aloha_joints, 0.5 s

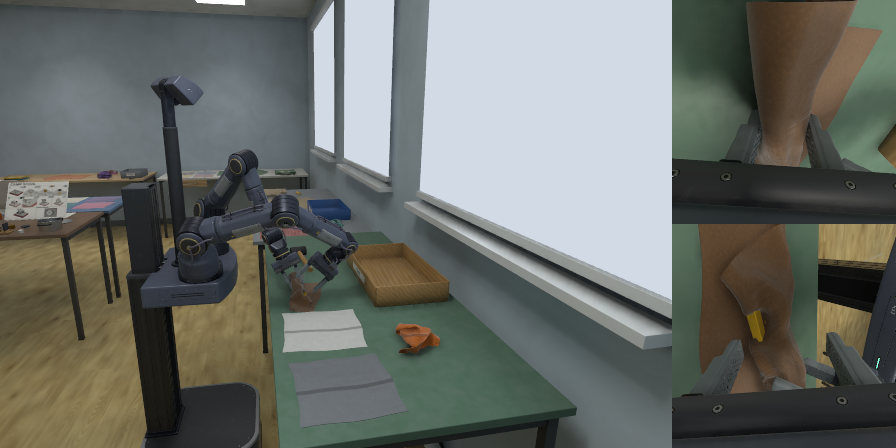R joints 10 68 22 65 -22 95 -65, 455 -140 72, -68 15 -72, -72 0 69, 80. L joints -57 63 -29 118 -29 -16 -22, 419 -59 33, 40 -29 -87, 91 1 42, 40. Torso joints 594. Base. Camera 312 -1622 688, 17 95 -25, 99 -17 0
[-0.990, 1.108, -0.511, 2.054, -0.508, -0.283, -0.379, 0.36, 0.181, 1.189, 0.378, 1.131, -0.383, 1.658, -1.140, 0.72, 0.594, 0.000, 0.000, 0.000]

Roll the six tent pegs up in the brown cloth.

[-0.830, 1.045, -0.363, 2.001, -0.618, -0.133, -0.365, 0.33, 0.213, 1.056, 0.389, 1.328, -0.430, 1.454, -1.135, 0.72, 0.594, 0.000, 0.000, 0.000]
